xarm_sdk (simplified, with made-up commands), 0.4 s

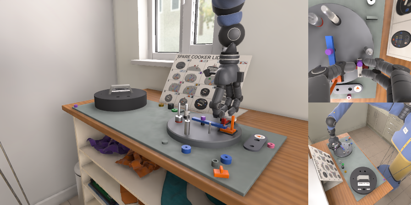R 859 -253 55, 3 1 -100, 96 27 3, 16, tips 0 -21 159, 15 19 161, -15 16 160. Base. Camera 362 -701 278, 43 86 -27, 89 -45 -1
arm.set_servo_cartesian([859.1, -253.2, 54.9, 178.4, 0.0, 105.5])
arm.set_gripper_position(88)
arm.move_thumb(0.0, -20.8, 159.1)
arm.move_index(15.2, 18.8, 160.6)
arm.move_middle(-15.2, 16.0, 159.6)
base.move(0.0, 0.0, 0.0)

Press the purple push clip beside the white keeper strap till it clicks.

arm.set_servo_cartesian([858.9, -253.6, 59.4, 178.4, 0.0, 105.5])
arm.set_gripper_position(91)
arm.move_thumb(0.0, -19.9, 158.1)
arm.move_index(15.2, 19.4, 160.6)
arm.move_middle(-15.2, 17.9, 159.6)
